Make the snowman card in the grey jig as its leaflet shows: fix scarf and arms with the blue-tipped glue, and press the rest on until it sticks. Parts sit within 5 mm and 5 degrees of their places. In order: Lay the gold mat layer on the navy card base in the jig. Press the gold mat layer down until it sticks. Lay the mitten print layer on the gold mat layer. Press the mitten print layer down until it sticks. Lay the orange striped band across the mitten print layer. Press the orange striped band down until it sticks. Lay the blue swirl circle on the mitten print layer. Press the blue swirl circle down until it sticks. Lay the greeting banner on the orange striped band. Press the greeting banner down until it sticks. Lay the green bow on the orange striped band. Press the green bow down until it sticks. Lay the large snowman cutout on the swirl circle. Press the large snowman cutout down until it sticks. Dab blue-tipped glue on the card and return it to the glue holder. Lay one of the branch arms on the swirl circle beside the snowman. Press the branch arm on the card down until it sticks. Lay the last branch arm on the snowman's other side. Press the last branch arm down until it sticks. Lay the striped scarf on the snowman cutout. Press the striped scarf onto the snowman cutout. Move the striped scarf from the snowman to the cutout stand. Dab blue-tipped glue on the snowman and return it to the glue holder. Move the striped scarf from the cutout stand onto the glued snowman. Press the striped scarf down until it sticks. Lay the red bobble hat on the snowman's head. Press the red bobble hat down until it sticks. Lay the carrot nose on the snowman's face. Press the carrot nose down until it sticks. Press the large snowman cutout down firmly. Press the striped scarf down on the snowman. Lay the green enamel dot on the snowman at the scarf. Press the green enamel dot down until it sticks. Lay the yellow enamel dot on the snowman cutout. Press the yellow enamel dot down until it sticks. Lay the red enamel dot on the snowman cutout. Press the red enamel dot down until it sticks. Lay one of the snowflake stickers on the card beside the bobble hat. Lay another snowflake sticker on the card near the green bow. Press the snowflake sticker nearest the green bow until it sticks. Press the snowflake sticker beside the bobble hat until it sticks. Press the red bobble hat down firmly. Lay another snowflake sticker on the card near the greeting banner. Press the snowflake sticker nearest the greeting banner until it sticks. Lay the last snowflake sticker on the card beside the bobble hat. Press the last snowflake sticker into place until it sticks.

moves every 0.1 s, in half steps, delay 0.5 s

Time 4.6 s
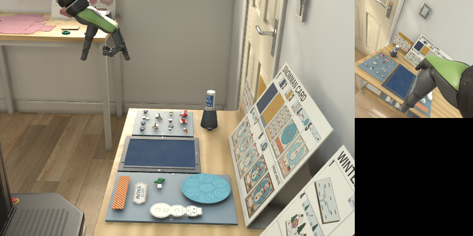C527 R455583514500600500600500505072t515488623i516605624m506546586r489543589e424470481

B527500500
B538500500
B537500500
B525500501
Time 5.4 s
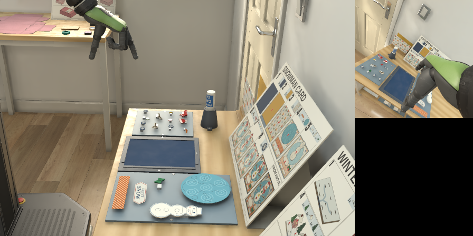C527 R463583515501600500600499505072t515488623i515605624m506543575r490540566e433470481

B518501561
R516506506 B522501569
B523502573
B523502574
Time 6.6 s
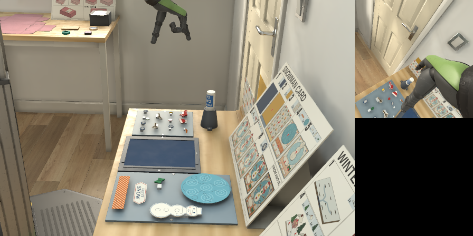C527 R501583564500600500591500541072t515488623i515605624m506543574r490540566e484469522

hold
R502500502
hold
hold
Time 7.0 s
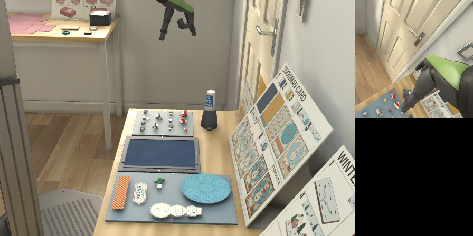C527 R504584574500600500588500548072t515488623i515605624m506543574r490540566e491470531

hold
hold
hold
hold
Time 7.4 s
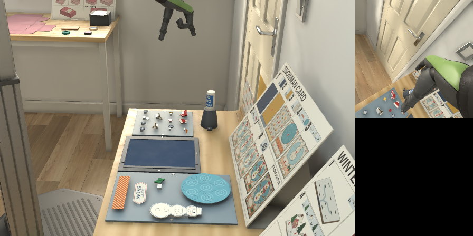C527 R504584573500600500588500547072t515488623i515605624m506543574r490540566e491470530

hold
hold
hold
hold
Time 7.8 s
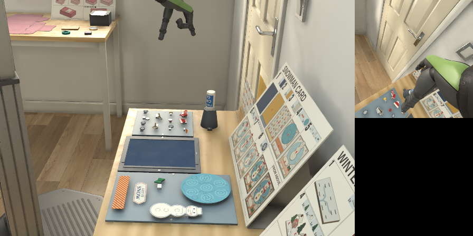C527 R504583573500600500588500548072t515488623i515605624m506543574r490540566e491470530

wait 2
R510500475504504496500t500502501i500494502
R523502448507510492500t500510502i500484502
R529504428509514487500t500512501i500484501
R531506422511516483500t500513501i500489500
R531510428511516481500i500491499
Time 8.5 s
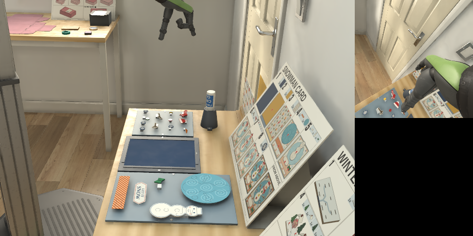C527 R504583573500600500588500548072t515488623i515605624m506543574r490540566e491470530

R530514438509516481500i500488500
R531518446509518481500t500503498i500488500
R533522452507520480500t500507499i500488500
R537528459507522480500t500510500i500495500
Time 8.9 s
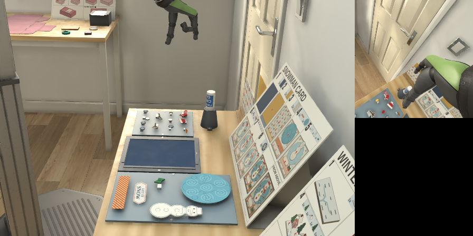C527 R509584563507600505591491541054t515497625i515589626m506543574r490540566e485478509

R542536469505522482500t500511500i500495500
R551542485503524484500t500511500i500496500
R562544498501524488500t500510500
R577546511498524494500t500501500i500497500
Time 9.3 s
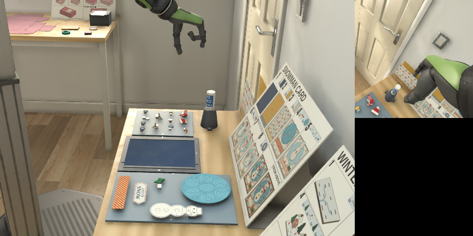C527 R516587551521597510593477528039t515505625i515576625m506543574r490540566e465502481

R589546518496524500500t500509498i501488497m500500498r500500498
R598542528496522506500t500504500i499500500m500501500r501500500
R600534530497520510500t501510498i501493498m500500499r500500499
R600530532497516514500t500500501i499506501m500500501
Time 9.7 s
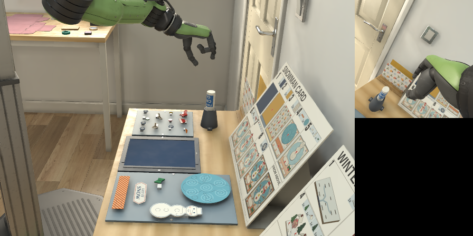C527 R526594544534594509593465512023t515518625i515570625m506543574r490540566e443539478

R600526532497514518500r500500501
R600522532497514522500t499497501r500500501
R602518530498512526500
R592512526500510526500
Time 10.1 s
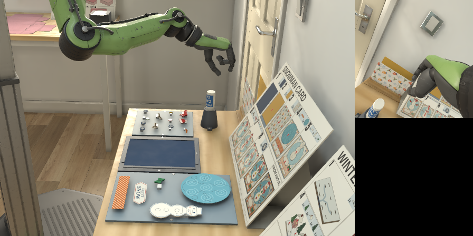C527 R543604549533594501594467498013t515526624i515564625m506544573r490540566e441568502

R575506519501506522500
R547500507501504514500
hold
R502498494
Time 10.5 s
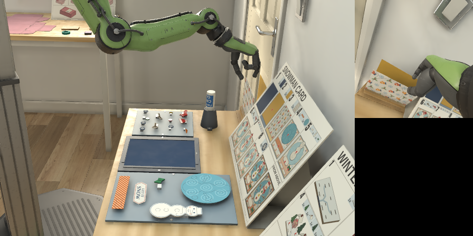C527 R563610556519598497598481489015t515525625i515568625m506544574r490540566e459573528

hold
hold
hold
hold
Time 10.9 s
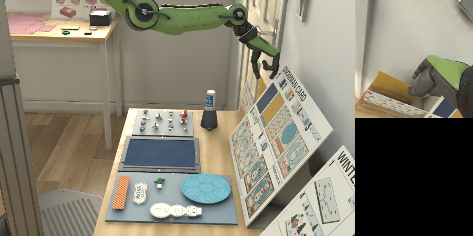C527 R576612561505600497599495486015t515525624i515568625m506544574r490540566e477562546

hold
R502516500502500500500
R504534502504500500500
R504538504
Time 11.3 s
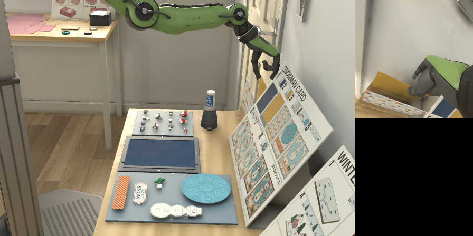C527 R576612560505600497599495486015t515525624i515568625m506544574r490540566e478561546

R502530502
R500526498500498500500
R498524498
R498514500
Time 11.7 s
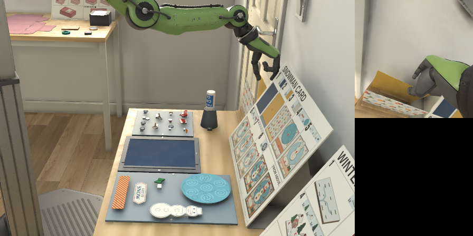C527 R576614560505600498599495485015t515525624i515568625m506544574r490540566e478561546

hold
R500500500
R500500500500500500500
hold
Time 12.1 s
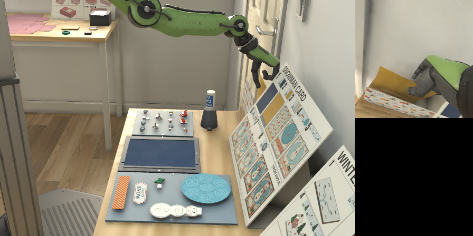C527 R577621560505600499599495486015t515525624i515568625m506544574r490540566e479560548

Rt500505500i500497500
Rt500506500i500496500
Ri500496500
Rt500505500i500496500
Rt500504500i500496500
Rt500504500i500496500
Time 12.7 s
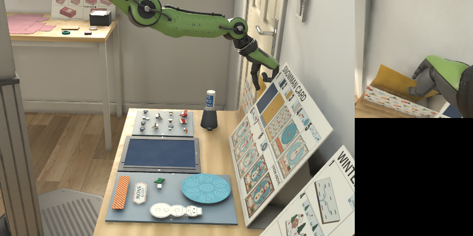C527 R576622560505600499599495486015t515526624i515568625m506544574r490540566e479560548

Rt500504500i501496500
Rt500505500i501496500
Rt500505500i501496500
Rt500505500i500496500
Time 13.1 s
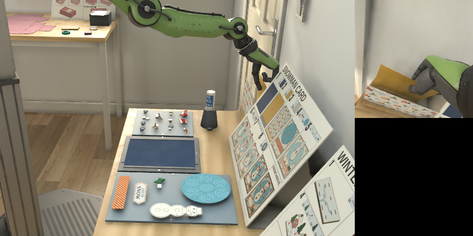C527 R576622560505600499599495486006t515532625i515563625m506543574r490540566e479560548

Rt500505500i500496500
Ri500495500
Rt500501500i501495500
Rt500504498i500496498
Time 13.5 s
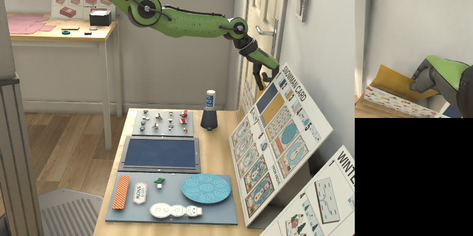C527 R576622560505600499599495486000t515538625i516558625m506543574r490540566e479560548

Rt501509497i501493497m500500497r500500497
Rt501511496i501493497
Rt501512496i501495497m500500497r500500497
Rt501511496i501496497m500500497r500500497
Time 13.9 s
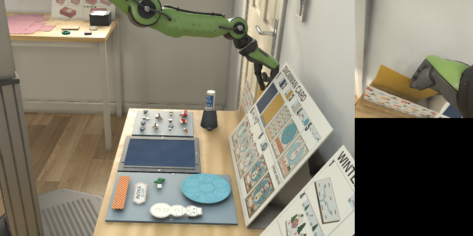C527 R576622560505600499599495486000t515541625i516555626m506543574r490540566e479560548

Rm500500497
Rt501511496m500500497r500500497
Rt501508497i501492497m500500497r500501497
R500498500
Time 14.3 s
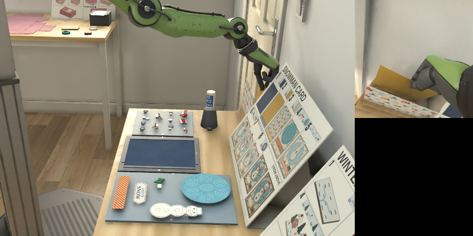C527 R576622560505600499599495486000t515540625i517552626m506544571r490540564e479560548

R500488500t501507498m500500497r500501497e500488500
R500472500e500472500
R500456500m500500497r500501498e500458500
R500454500e500454500
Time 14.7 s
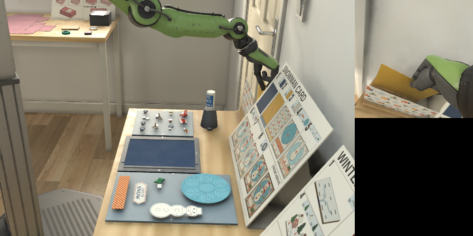C527 R576622560505600499599495486000t515543624i516555625m506544568r490540560e479560548

R500462500e500460500
R500478500m500501499r500501499e500476500
hold
hold
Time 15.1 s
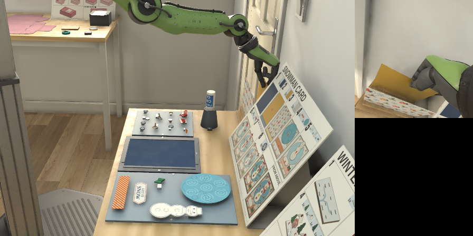C527 R576618560505600499599495486000t515542624i516554625m506544565r490542557e479557548

hold
hold
hold
hold
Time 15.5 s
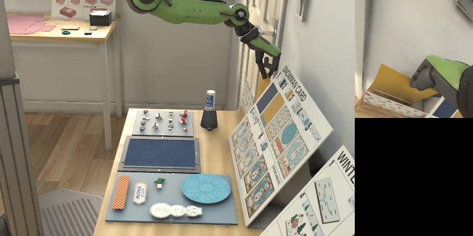C527 R576612560505600499599495486000t515543624i516555625m506544563r490543556e479549548

R502488524506502498500
R501474550514504495500
R501460574520506493500
R498454586524508492500
R494450591526508494500
R488450591526508496500
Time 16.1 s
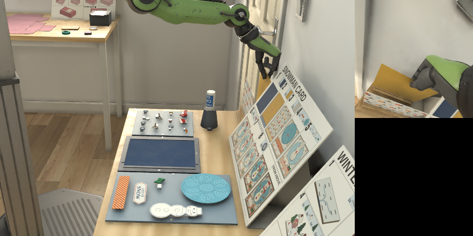C527 R576612560505600499599495486000t515543624i516555625m506545563r490543555e479550548

R484448587526508498500
R478450588526510502500
R472450588526510504500
R466450588525508508500
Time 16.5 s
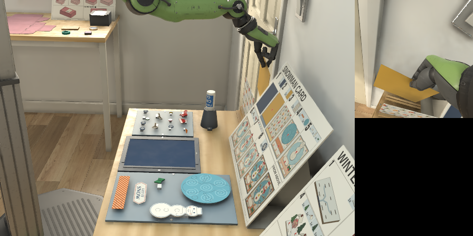C527 R577605574510599511598492482000t515543624i516555625m506545563r490543555e477552552

R455456585523510515500
R447462578521510519500
R438478560516512525500
R432496540512516529500
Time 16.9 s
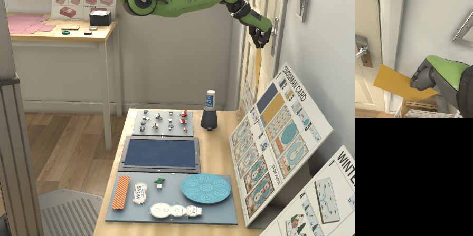C527 R574594592512595529597495474000t515543624i516555625m506545563r490543555e475554558

R435518514508520532500
R439534490504524530500
R444548468500526528500t502507498
R447556457498526526500
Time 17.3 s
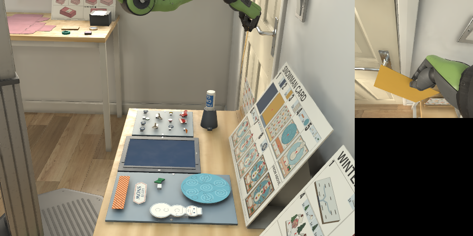C527 R565585610507590543594508467000t515543624i516555625m506545563r490543555e472555565

R447558453496526526500
R447554457494526526500
R445552459494526524500
R445550461494528524500
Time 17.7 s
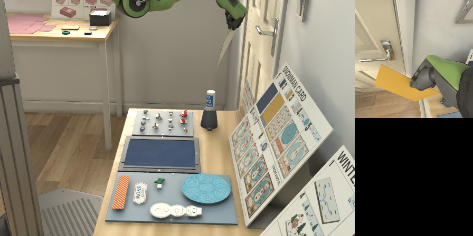C527 R551587613495587549585529456000t515543624i516555625m506545563r490543555e468558568

R443552460492528525500
R445552455490528525500
R443556452487528523500
R445556451487526521500
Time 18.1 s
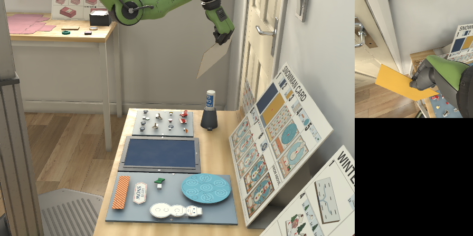C527 R540598604488587548568542440000t515542624i516554625m506545563r490543555e463562564

R451548459489522519500
R462536468491518515500
R477522481495512508500
R492508493
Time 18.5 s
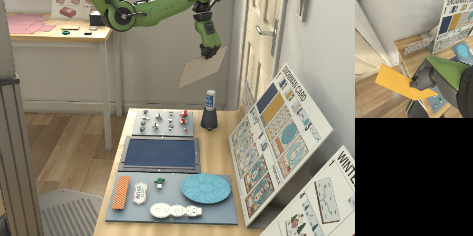C527 R528609596483587546547549426000t515542624i516554625m506545563r490543555e458566560

hold
hold
hold
B493500500
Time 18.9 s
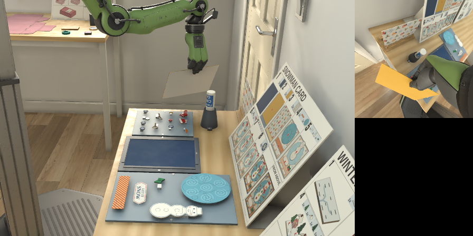C527 R518619587479588543527547416000t515542624i516554625m506545563r490543555e454569556

B481500500
B467500499
B455500497
B445500497
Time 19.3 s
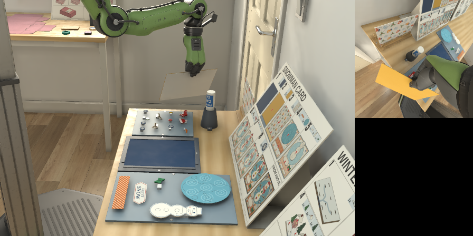C527 R517620586479588542525547415000t515542624i516554625m506545563r490543555e453569556

B438500498
B434500498
B434500498
B437500499
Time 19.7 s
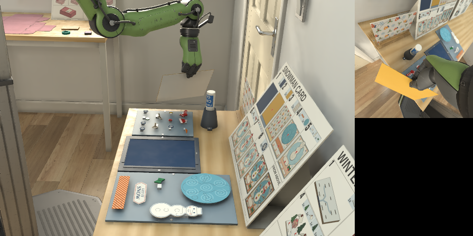C527 R512621584478588542525547415000t515542624i516554625m506545563r490543555e447569553

B444500499
B454500499
B465500500
B478500500
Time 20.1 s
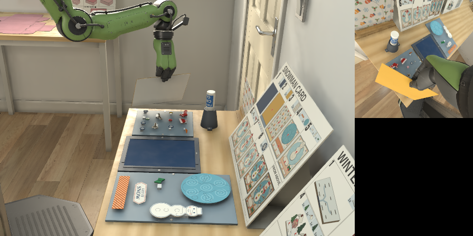C527 R490620571479588542525547415000t515542624i516554625m506545563r490543555e426569541

B492500498
B507500490
B518500476
B529499460
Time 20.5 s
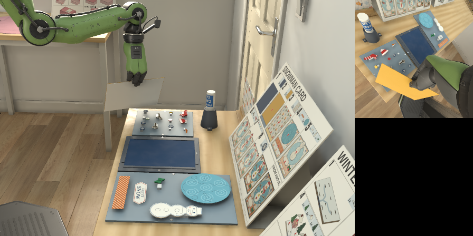C527 R468620559479588543525547415000t515542624i516554625m506545563r490543555e405569530

R504502500 B537499445
B544498435
R502502498 B547498429
B548497427
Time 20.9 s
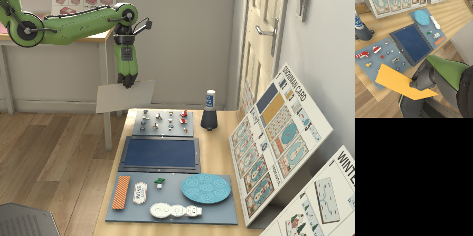C527 R464620555480588543524547415000t515542624i516554625m506545563r490543555e400569526

B546497429
B540498437
R497498499500500500500 B533499450
B524499464
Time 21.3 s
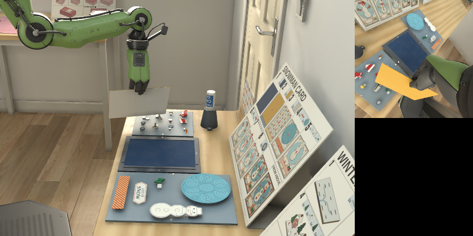C527 R477620541486588545511547412000t515542624i516554625m506545563r490543555e409569521

R496496502 B513500480
hold
R497496504
R496498502
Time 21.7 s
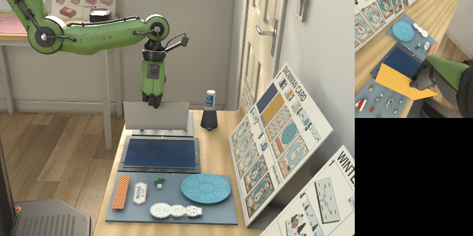C527 R490621518495588547493547412000t515542624i516554625m506545563r490543555e419569513

hold
hold
hold
hold
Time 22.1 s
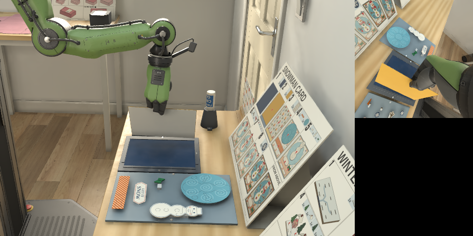C527 R493620510498588547487547413000t515542624i516554625m506545563r490543555e422569509

hold
hold
hold
hold
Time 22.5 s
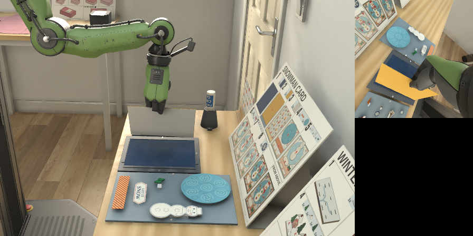C527 R493620511498588547487547413000t515542624i516554625m506545563r490543555e422569510

R498514505502496499500
R499526510503494496500
R499526510
R500518504502498499500
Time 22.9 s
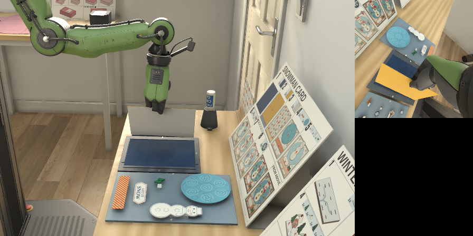C527 R493620511499588547487547413000t515542624i516554625m506545563r490543555e422569510

hold
R500504500
hold
hold
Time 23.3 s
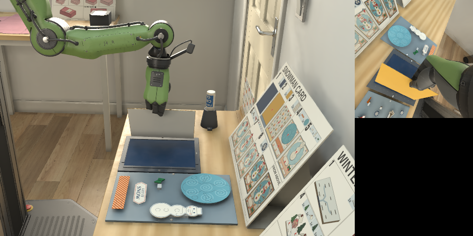C527 R492623512498588548489548413000t515542624i516554625m506545563r490543555e421570510

hold
hold
hold
R501498502t501504499i501496499
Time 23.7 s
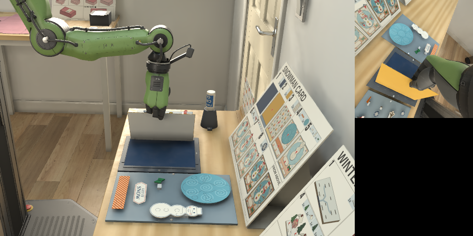C527 R493625512498587548490548413000t515542624i516554625m506545563r490543555e421570511

R500498504t499500500i500499500
Rt500498500i500501500
R500498504t500497500i499503500
R500498504t500496500i499504500
